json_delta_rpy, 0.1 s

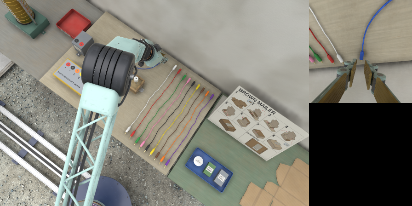R 1020 225 64, 54 -20 -82, 34 94 0, 24. Camera 419 0 1282, 26 8 -96, 58 -81 9

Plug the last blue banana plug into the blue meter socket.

{"arm": {"position": {"x": -0.3, "y": 0.6, "z": -7.0}, "rotation": {"roll": -0.1, "pitch": -0.3, "yaw": 0.8}}}
